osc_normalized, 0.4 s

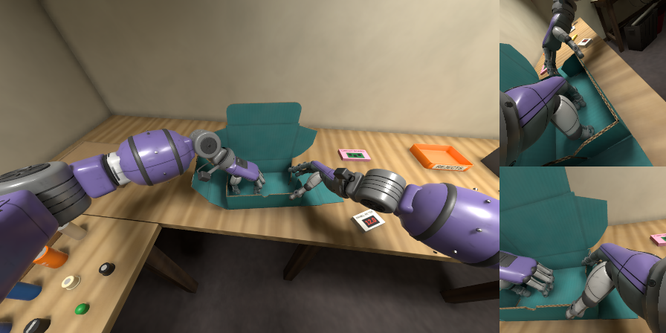R 486 -136 68, 11 70 -71, 98 -19 -3, 96, tips 15 -8 124, 23 99 126, 3 108 124, -12 102 121. L 491 8 17, 1 -1 -100, -6 100 -1, 43, tips 16 -17 123, 21 -74 125, 4 -76 125, -12 -78 121. Base. Head 0 46. Camera 161 0 475, 69 0 -72, 0 -100 0

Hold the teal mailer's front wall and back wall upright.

[-0.007, 0.045, -0.013, 0.008, 0.020, -0.164, -0.72, 0.002, 0.013, 0.009, 0.000, -0.014, 0.005, 0.000, -0.028, 0.009, 0.000, -0.029, -0.001, 0.000, 0.000, 0.000, 0.000, 0.000, 0.000, 0.09, 0.000, 0.000, 0.000, 0.000, 0.000, 0.000, 0.000, 0.000, 0.000, 0.000, 0.000, 0.000, 0.000, 0.000, 0.000, 0.000, 0.000]
